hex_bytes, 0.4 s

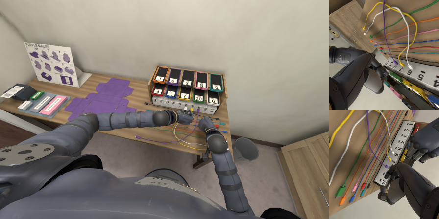R 267 571 291, 70 55 46, -66 24 71, 12, tips 17 28 107, 17 67 108, 6 43 74, -10 40 66, -21 39 60. L 138 535 364, 47 22 86, -68 -52 51, 0, tips 21 -44 80, 18 -48 125, 6 -44 75, -10 -40 66, -22 -39 60. Base. Head 14 55. Camera 667, 0 82 57, 100 0 0

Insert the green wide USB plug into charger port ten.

8336EB8539C79B8A8EDC88008008008008008008008008008008008008008008007F27FC7ED80F7D181FFFF800800800800800800800800800800800800800800800800800800800800
